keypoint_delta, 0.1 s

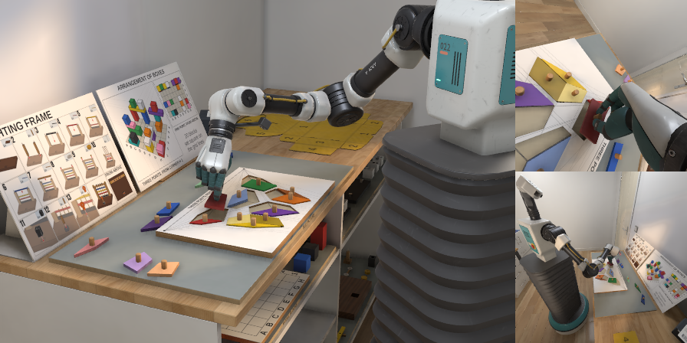R -97 626 1544, -11 99 7, -14 5 -99, 2, tips 15 35 123, 16 57 124, 7 45 63, -10 43 56, -22 42 51. Base. Camera 1567, 0 34 94, 100 0 0

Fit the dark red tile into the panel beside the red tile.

R500507496499499501498500511t501506499i500494498m500500500r500499500l501499500 B500500500
